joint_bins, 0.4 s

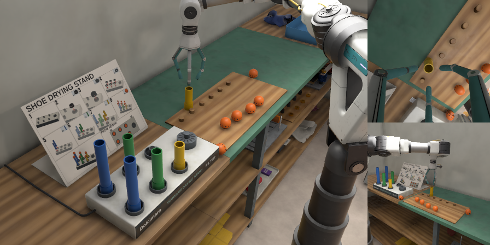R joints 65 93 -75 88 -88 79 33, 387 -585 974, 0 1 -100, -79 61 1, 63, tips 0 -38 199, 33 19 199, -32 19 199. Torso joints 440. Base. Camera 578 773 1742, -10 -80 -58, -99 12 1

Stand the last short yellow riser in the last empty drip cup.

126 128 127 128 128 124 128 92 128 128 128 128 128 128 128 128 128 128 128 128 128
